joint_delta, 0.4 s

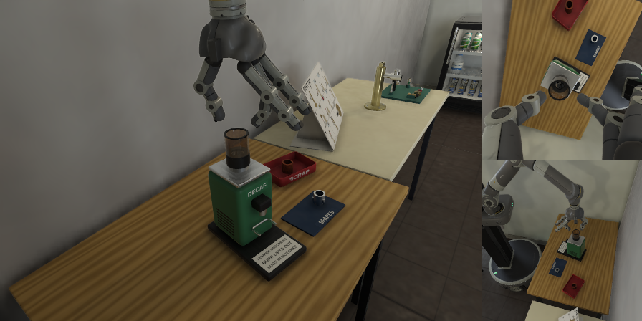R joints -7 42 -42 79 4 79 123, 661 -223 312, 1 -6 -100, -100 3 -1, 58, tips 0 -42 176, 30 124 157, 0 39 178, -30 124 157. Torso joints 720. Camera 420 291 544, 36 -78 -51, -92 -39 -6

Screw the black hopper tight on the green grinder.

R371386445634404392495501t500500500i500500500m500500500r500500500
